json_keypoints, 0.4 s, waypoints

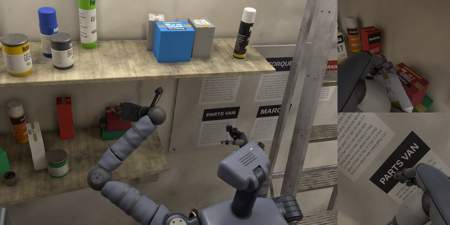R 556 -183 1349, 58 81 1, 81 -58 11, 96, tips 15 -12 123, 21 106 124, 4 106 125, -13 107 122, -28 104 102. L 574 300 1528, 69 -14 -71, -37 -91 -18, 76, tips 15 0 125, 21 -87 126, 4 -95 125, -12 -93 122, -28 -91 109. Camera -565 523 2394, 76 -26 -59, -26 -96 10
{"right": {"points": [486.2, -280.2, 1347.9, 509.7, -149.1, 1343.0, 603.1, -216.7, 1355.6], "thumb": [14.9, -12.0, 123.1], "index": [21.1, 105.6, 124.2], "middle": [3.9, 106.3, 125.3], "ring": [-12.5, 106.7, 121.6], "little": [-28.1, 104.4, 102.2]}, "left": {"points": [490.9, 316.1, 1613.2, 556.1, 256.1, 1519.1, 591.6, 343.5, 1536.8], "thumb": [14.6, -0.2, 124.6], "index": [21.0, -87.1, 125.6], "middle": [3.8, -95.2, 125.0], "ring": [-12.4, -93.2, 121.6], "little": [-27.8, -90.8, 108.7]}}

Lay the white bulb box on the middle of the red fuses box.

{"right": {"points": [486.7, -280.4, 1348.2, 510.0, -149.3, 1343.2, 603.5, -216.8, 1355.8]}, "left": {"points": [565.3, 325.7, 1606.0, 645.9, 294.3, 1513.5, 653.4, 373.4, 1528.5], "thumb": [12.8, -11.3, 125.3], "middle": [4.0, -89.0, 125.0], "ring": [-12.7, -89.3, 122.2], "little": [-27.5, -89.9, 109.3]}}
